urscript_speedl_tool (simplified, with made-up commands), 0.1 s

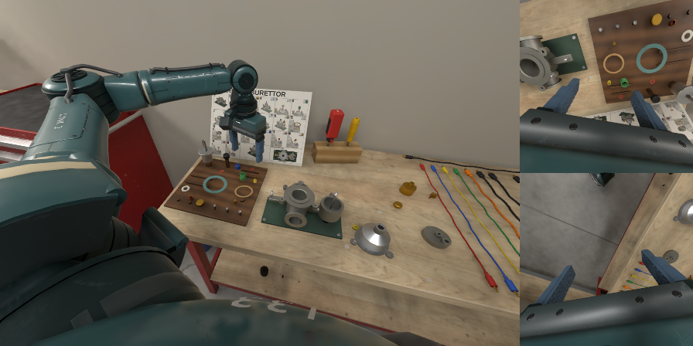R 455 232 -17, 0 100 -1, -38 0 92, 110. L -39 336 475, 1 100 0, -78 1 63, 85. Base. Head 38 42. Camera 1333, 0 66 75, 100 0 0

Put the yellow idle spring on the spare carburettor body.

right: speedl(in_tool([0.000, 0.000, 0.000, 0.00, 0.00, 0.00]), a=5)
right: rq_move(0)
left: speedl(in_tool([-0.092, 0.038, 0.193, 0.00, 0.01, -0.37]), a=5)
left: rq_move(140)
set_base([0.000, 0.000, 0.00])
set_head([0.00, 0.00])
